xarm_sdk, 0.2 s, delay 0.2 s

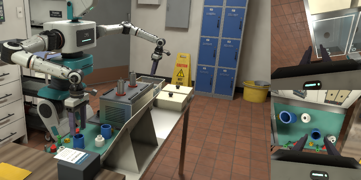R 381 -468 97, 0 0 -100, -2 -100 0, 73. L 409 564 128, -20 0 -98, -2 -100 0, 36. Base. Camera 1041 -1440 687, -34 88 -32, 93 37 3
right.set_servo_cartesian([380.9, -468.1, 97.5, -180.0, 0.1, -0.9])
right.set_gripper_position(484)
left.set_servo_cartesian([408.6, 564.1, 128.4, 179.8, 11.7, -1.0])
left.set_gripper_position(241)
base.move(0.0, 0.0, 0.0)

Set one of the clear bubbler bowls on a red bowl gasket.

right.set_servo_cartesian([381.8, -468.4, 94.2, -180.2, -0.1, -1.0])
left.set_servo_cartesian([408.7, 564.1, 128.7, 179.8, 11.7, -1.0])
base.move(-0.1, 0.0, 0.0)
